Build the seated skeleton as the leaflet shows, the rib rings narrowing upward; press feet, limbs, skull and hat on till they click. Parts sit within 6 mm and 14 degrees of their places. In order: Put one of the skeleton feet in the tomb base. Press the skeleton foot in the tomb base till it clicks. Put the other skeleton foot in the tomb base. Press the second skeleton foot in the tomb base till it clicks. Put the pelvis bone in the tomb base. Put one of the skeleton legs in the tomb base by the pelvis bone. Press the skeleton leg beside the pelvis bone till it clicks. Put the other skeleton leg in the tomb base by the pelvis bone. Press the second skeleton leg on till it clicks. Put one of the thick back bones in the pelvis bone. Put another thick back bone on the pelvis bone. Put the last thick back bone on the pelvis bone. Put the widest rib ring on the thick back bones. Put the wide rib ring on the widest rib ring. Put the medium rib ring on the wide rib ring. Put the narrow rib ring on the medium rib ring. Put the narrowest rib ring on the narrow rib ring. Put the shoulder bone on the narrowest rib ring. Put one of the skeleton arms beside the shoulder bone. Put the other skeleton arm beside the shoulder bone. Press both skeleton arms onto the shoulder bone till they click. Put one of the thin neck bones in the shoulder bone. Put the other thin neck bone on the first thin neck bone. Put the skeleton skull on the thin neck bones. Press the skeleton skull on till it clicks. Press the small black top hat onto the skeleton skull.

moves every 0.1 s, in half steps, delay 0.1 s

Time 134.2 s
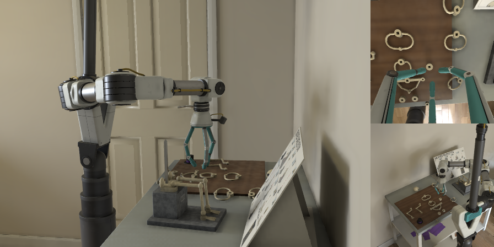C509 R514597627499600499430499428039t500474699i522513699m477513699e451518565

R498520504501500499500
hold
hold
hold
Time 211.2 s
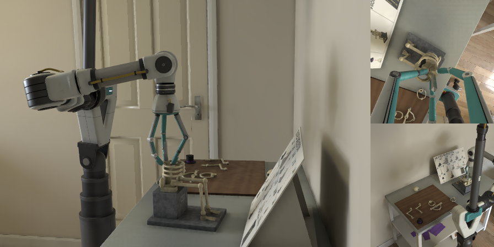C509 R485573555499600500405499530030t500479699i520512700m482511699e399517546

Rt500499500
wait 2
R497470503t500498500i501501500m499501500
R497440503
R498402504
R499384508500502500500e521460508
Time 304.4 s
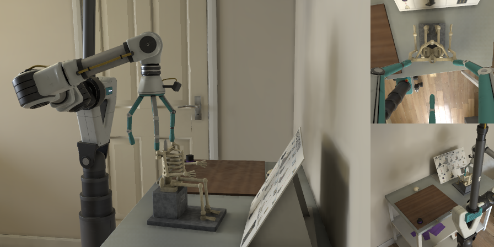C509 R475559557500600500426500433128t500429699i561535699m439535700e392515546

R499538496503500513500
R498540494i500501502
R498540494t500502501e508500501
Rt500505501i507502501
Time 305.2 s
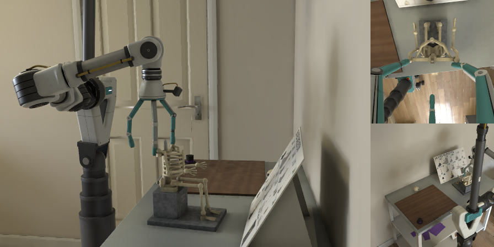C509 R475562557498600504426501433127t500424698i553536701m439535700e392515546

Rt500512502i516499498
R500514497494500505500t500513503i517499498
R499500501492500499500t500513503i518499498
R498494504489500496500t500514503i518499498
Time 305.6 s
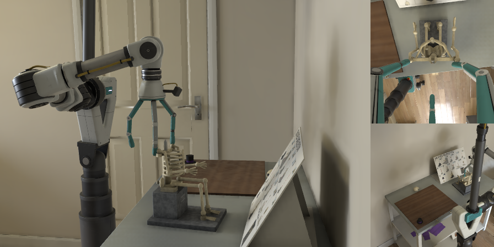C509 R475562558499600504425502433127t500426699i555536701m439535700e392516546

Rt500513502i517499497
R499498501t500512502i515497497
Rt500511501
Ri510496498
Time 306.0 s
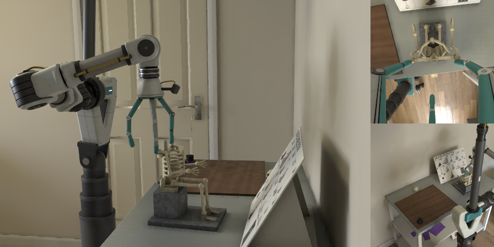C509 R475561558501600501425502434130t500431700i564538699m439535700e390516546

Ri509495499
R500502500497498503500t500508501i507495499
Ri505494499
Rt500507500i503494499
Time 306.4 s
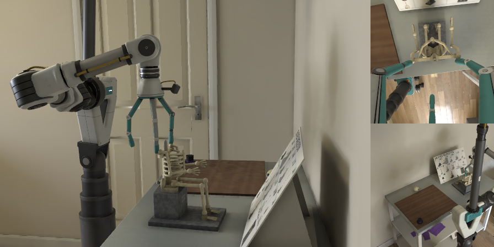C509 R475561558501600501425502434130t500432700i567538699m439535700e390516546

Rt500506500i502493499
Ri501493500
Rt500505501i499494501
Rt500503501i499496501
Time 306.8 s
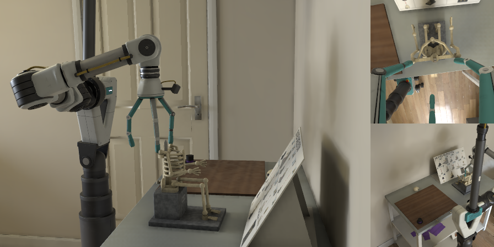C509 R475561558501600501425501434127t500433700i566533698m439535700e390516546

Ri499499501
R494500502497502503500t500501500i499500501
R496498504499504501500
R494494505499506501500t500501500i498502500
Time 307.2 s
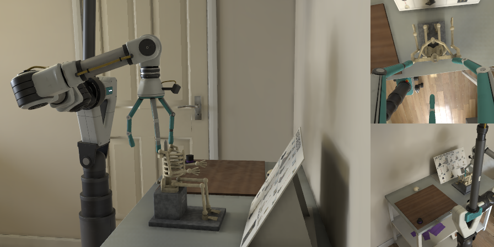C509 R475561558501600500425501434126t500433700i564530700m439535700e390516546

R494490505499506501500t500500499i497504500
R495488507499506501500t500499500i497504500
R497484505
R498480504t500497500
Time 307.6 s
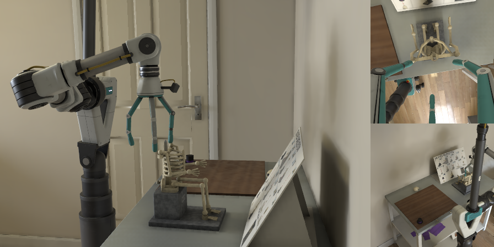C509 R474560558500600500423500437126t500432700i561535700m439535700e391515546

R500478503
R500478503
R500478503500498500500
R500480503
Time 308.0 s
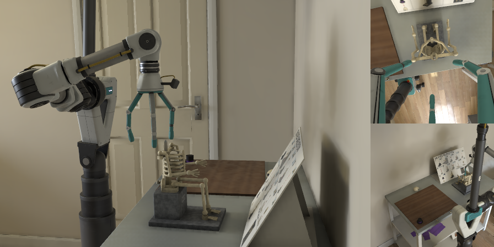C509 R474557558500600500422500437127t500430700i561535700m439535700e391514546

R500484503
R500490503500498500500
hold
R497496503
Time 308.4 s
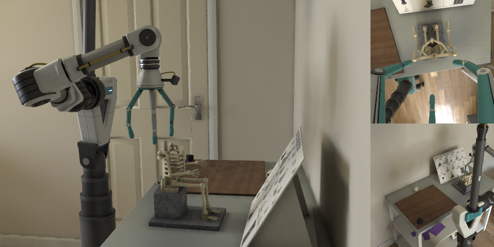C509 R475555558500600500423500436127t500430700i561535700m439535700e392513546

hold
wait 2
R498490528t500504500i497499500m502499500
R496486556500498500500t500509500i492496500m507496500
R494486593500496500500t500512500i490494500m509495500
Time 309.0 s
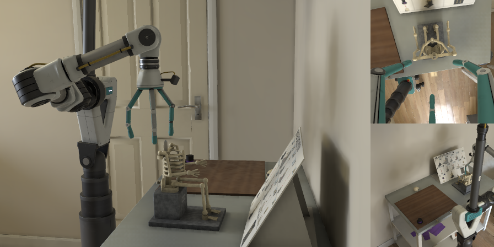C509 R474554559500600500423500436126t500431700i561535700m440535700e392513546

R491492617500496500500t500512500i490494500m509495500e517484504
R490508631500496500500t500512500i490494500m510495500e520482504
R492524636500494500500t500512500i490494500m510494500
R490542631501494501500t500512500i490494500m510494500
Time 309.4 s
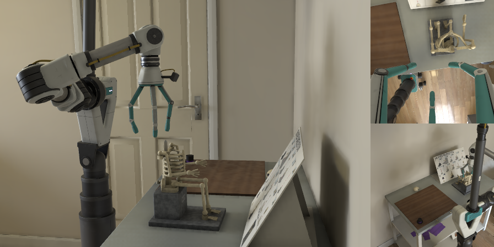C509 R473553576500600499425500434098t500446700i548528700m451529700e396510547

R492556624501494501500t500512500i490494500m510494500
R493568619501494501500t500512500i489494500m510494500
R493576616501494499500t500512500i489494500m511494500
R492582611501494499500t500512500i489494500m511494500e550500509
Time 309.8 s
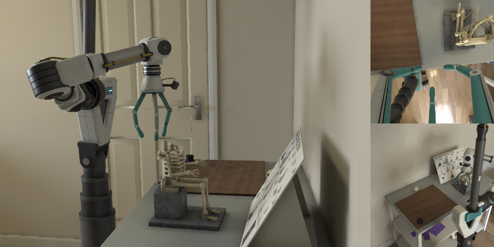C509 R472562598500600499427499431067t500462700i535520700m464521700e403508548

R492582611501494499500t500512500i489494500m511494500e557496511
R490582610503494500500t500505500i491495500m511494500e568496517
R492582611503494500500t500504500i495497500m505497500e581498522
R493584610503494500500i498499499m502499499
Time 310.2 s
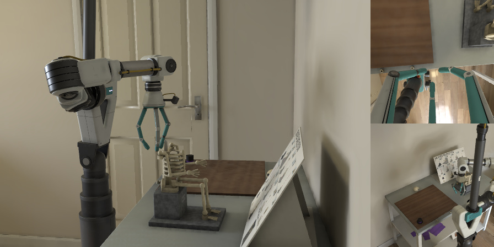C509 R471577617500600499430499429037t500477700i522513700m477513700e415507550

R492584609501494499500t500508498i493496497m506496497
R492586600500494500500t500501500i499500500m502499500
R493586586t500498500
R495578558t500496501e564528527
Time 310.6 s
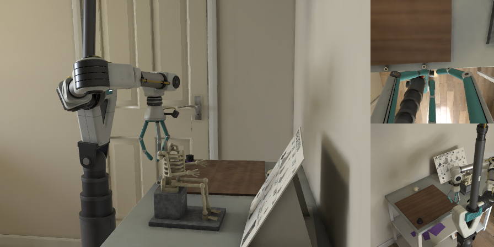C509 R470592635500600499432499426024t500482698i516509698m483510698e434507557

R495564531501498499500m499500500e532524515
R496538511
R498516504
hold
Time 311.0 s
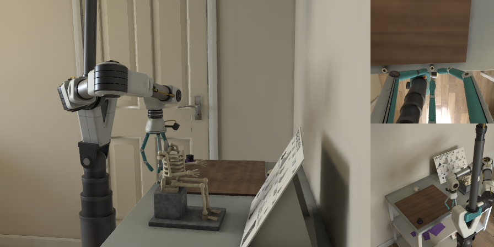C509 R470604643500600499433499425031t500478699i518511699m481511699e444511562

hold
hold
hold
hold
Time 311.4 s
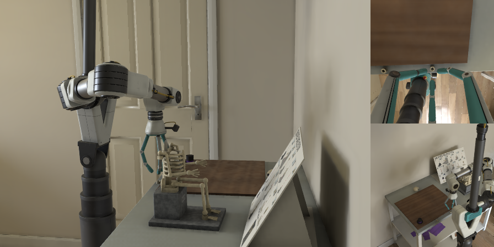C509 R470605643500600500434500425031t500478699i518511699m481511699e444511561

R499512501
R497528503
R497542503
R500546503
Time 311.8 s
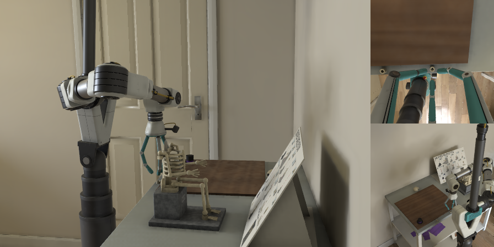C509 R470607643500600500434500425031t500478699i518511699m481511699e444512561

R500544503
R499536501
R497522503
hold
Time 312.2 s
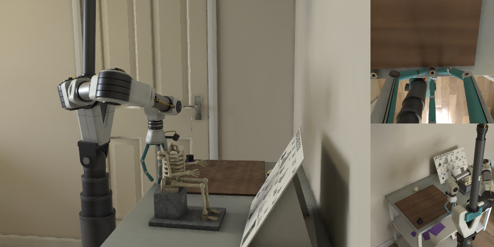C509 R470615643500600499434499425031t500478699i518511699m481511699e446517562

hold
Ri501499500
hold
Rt500502500i499498500m502499500
Rt500504500i497497500m504498500
hold
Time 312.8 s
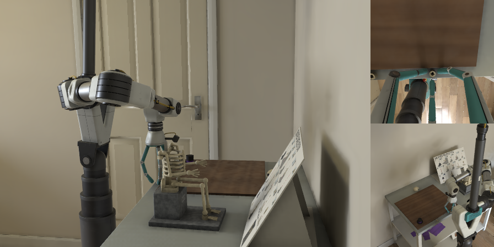C509 R470616643500600500433500425029t500479699i518511699m482510699e446517562

Rt500504500i497498500m504498500
Rt500504500i497498500m504498500
Rt500504500i497498500m504498500
Rt500504500i497498500m504498500
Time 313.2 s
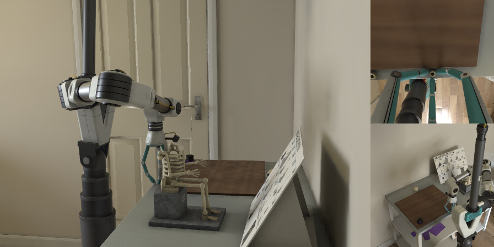C509 R470616643500600500434500425020t500482699i515508699m487508699e446517562

Rt500504500i497498500m499500500
Ri497498501
Rt500504500i501501500m500500499
Rt500503499i496498499m506497498
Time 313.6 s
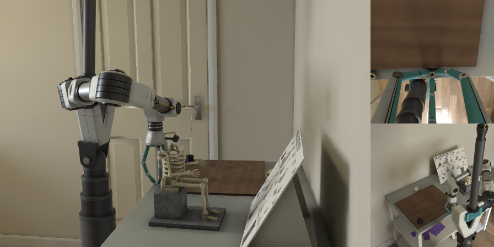C509 R470616643500600500434500425017t500485699i513507699m486508700e446517562

Rt500507497i491495496m511494496
Ri490493496m511494496
Ri490494497m509495497
R497502503
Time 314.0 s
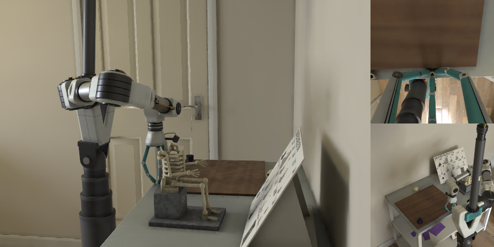C509 R470616643500600500434500425013t500486698i512507699m490506698e446517562

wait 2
R497500503
hold
R499496501
R500494503
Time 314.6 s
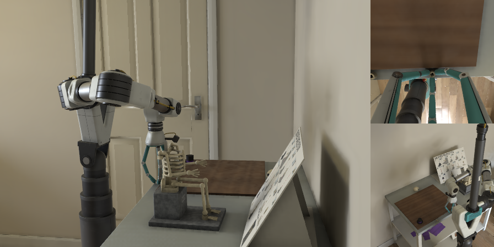C509 R470616643500600499434500425013t500486698i512506699m490506698e446517562

R500488503
R500480503
R497462500500502500500
R499442493500504500500i490494496e470470484
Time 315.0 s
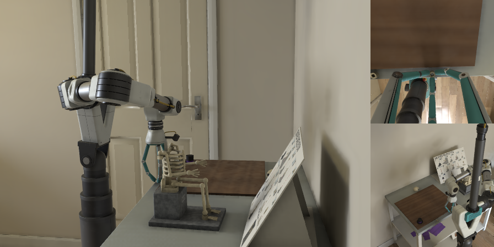C509 R470613643500600500433500425013t500486698i512507699m490506698e445516562

R503420473500508500500
R507406451500512500500
R510402427500516500500
R513404412500518500500
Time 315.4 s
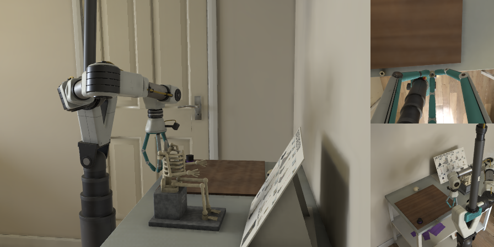C509 R471600637500600500430500429013t500486698i512507699m490506698e439511558

R513406406500518500500e391486461
R514408405499518501500
R514408405499520501500
R516408406499520501500
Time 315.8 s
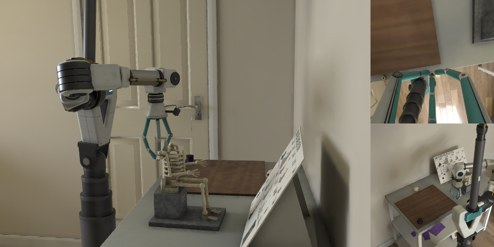C509 R473584620500600500422500437013t500486698i512507699m490506698e420508551

R514408405499520501500i490493496m509496497
R514408405497520500500
R514408405497520500500
R514408405499520499500e459494496
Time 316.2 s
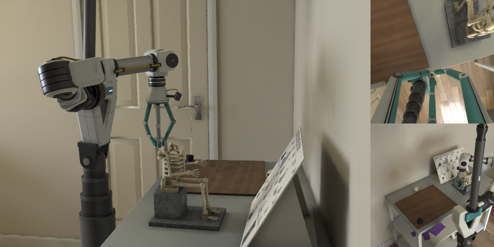C509 R476569603500600500415500447013t500486698i512506699m490506698e409508548

R515412402499520499500e467490499
R515416399497520500500e472490498
R516424395497520500500e482492500
R517430389499520501500e487492501
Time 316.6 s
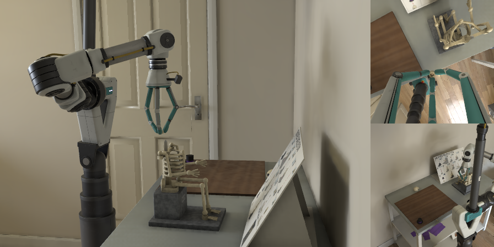C509 R479554585500600500409500458013t500486698i512506699m490506698e403506548

R517442383499520501500m508496498
R517454381497518500500
R517478386497516500500
R515502399499514499500
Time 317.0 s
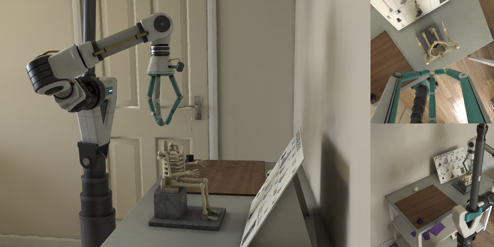C509 R483544562500600500405500470013t500486698i512506699m490506699e402505548

R509526431499512499500
R504538465
R501530492
R500516500
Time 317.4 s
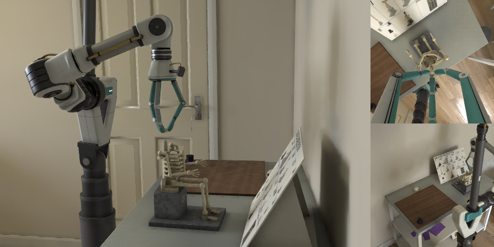C509 R484549553500600500403500475013t500486698i512506699m490506699e401507548

R500504503
hold
R498498504
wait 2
R501504504503504503500
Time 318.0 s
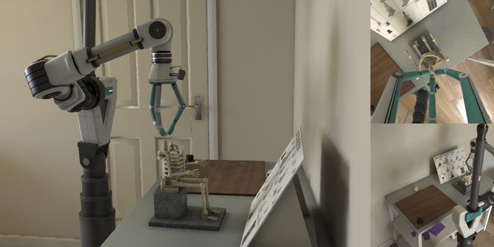C509 R484550552500600500403500475013t500486698i512506699m490506699e400508547

R501510504505508506500
R501514504
R501514504
R498514504
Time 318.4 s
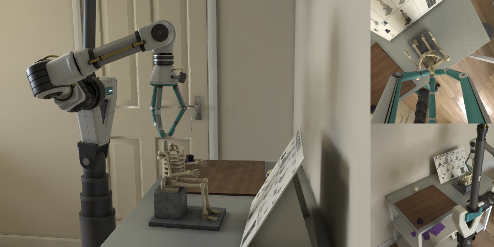C509 R484552553498600502403498478013t500486698i512506699m490506699e402508547

R498518504
R499522501
R499524501
R499522501
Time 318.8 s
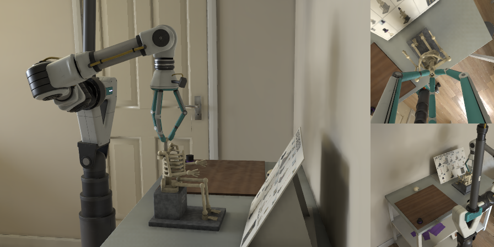C509 R484556553498600502402498478013t500486698i512506699m490506699e401509547

R498522504
R498522504e493506498
R498522504e493506498
R498514504e494500500
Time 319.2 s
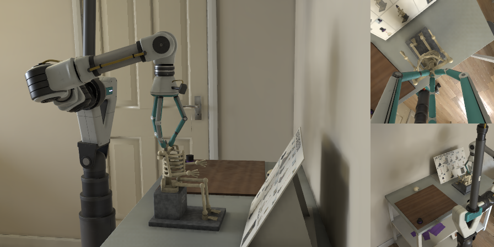C509 R484560553498600502402498478013t500486698i512506699m490506699e400511547

Re497500500
hold
hold
hold
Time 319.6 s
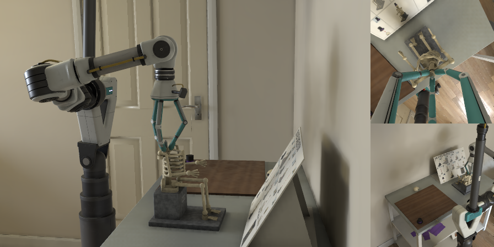C509 R484562553498600502402498478013t500486698i512506699m490506699e400511547

hold
Rt501506499m508495496
hold
hold
Rt500503499i495497498m504498499
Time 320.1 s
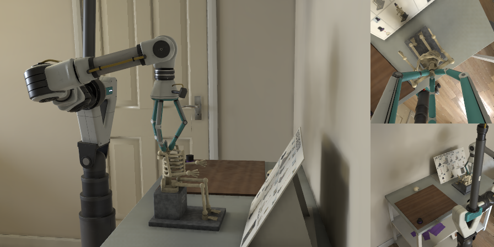C509 R484562553498600502402498478013t500485699i512506699m491505699e400511547

Rt500500499i500501500m500500501
Rt500499499i501501500m499501500
Rt500498500i501501500m499501500
Rt500498500i502501500m498501500
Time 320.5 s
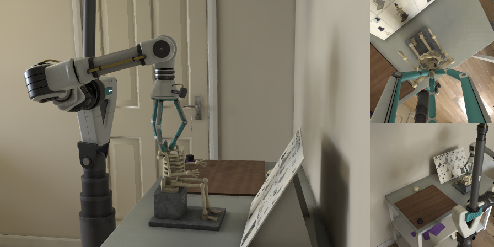C509 R484562553498600502402498478016t500484699i514507699m489506699e400511547

Rt500497500i502501500m498501500
Rt500497500i504502500m494504500
Rt500497501i503502500m494503500
Ri502502500m495503500
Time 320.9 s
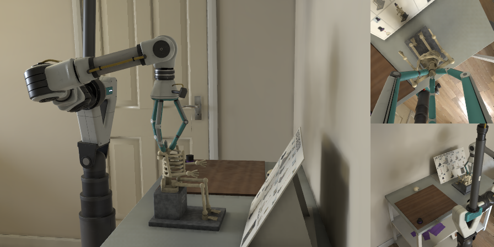C509 R484562553498600502402498478022t500481699i516508699m487508699e400511547

hold
hold
hold
R499472501t500499500i501501500m499500500
R498446504
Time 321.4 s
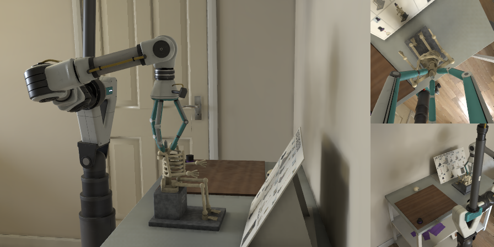C509 R484562553498600502402498478029t500479700i518510699m482511699e400510547

R499422523500498500500
R496420546500494500500
R494454578500490500500
R492496603499486499500
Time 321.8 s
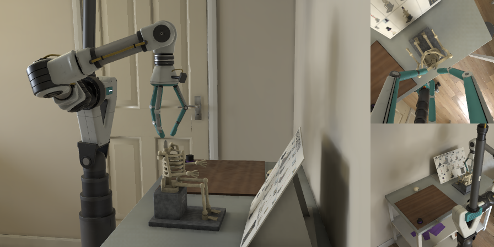C509 R484550557498600502403499476031t500478700i519511699m481511699e402507548

R491532620500484500500
R491544626500484500500
R492546627500484500500e515498502
R491546628500484500500
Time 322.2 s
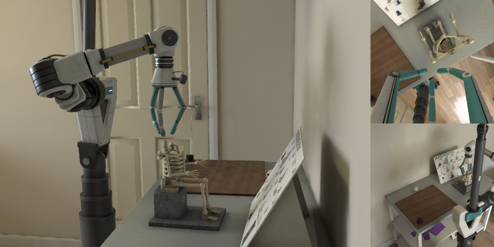C509 R483556579498600501406498466031t500478700i519511699m481511699e405507548

R492546627501482499500
R491546626501482499500
R491546626501482499500
R491546626501482499500
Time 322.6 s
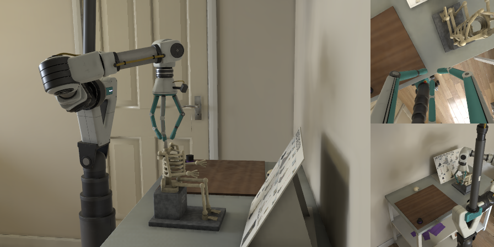C509 R482564598499600500409499457031t500478700i519511699m481511699e410506549

R491546626501482499500e564490521
R491546626501480499500e567484524
R491546626501480499500
R491546626500480500500
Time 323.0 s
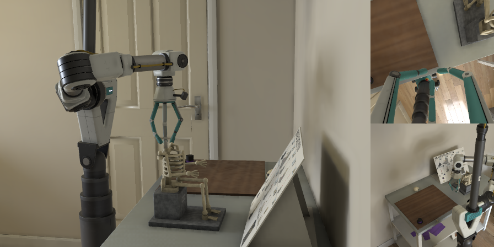C509 R481572620499600500415499447031t500478700i519511699m481511699e421503553

R491546626500482500500
R492546627501482499500e596490554
R489546627501482499500
R491546626501482499500
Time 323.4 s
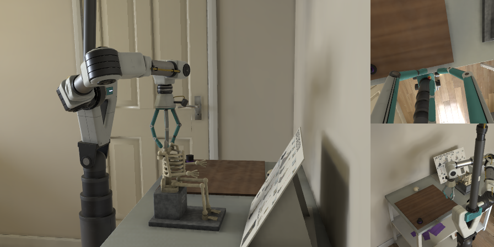C509 R480581641499600499421499438031t500478700i519511699m481511699e439500562

R491546626501482499500
R492548624501484499500
R491546626500484500500e596504597
R491548626500484500500
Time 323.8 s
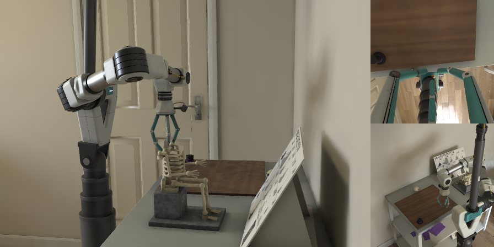C509 R478589663500600499428499430031t500478700i519511699m481511699e458499576

R491554614501486499500
R493560597501488499500
R495560563501490499500
R496552535
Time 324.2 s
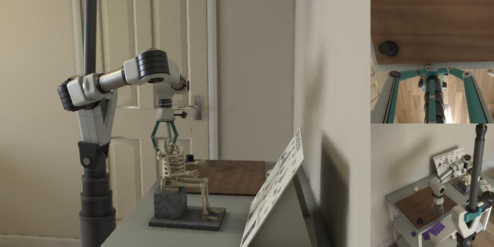C509 R477599682500600499434499425031t500478700i519511699m481511699e473502595

R496534514
R498516504501498499500
hold
hold
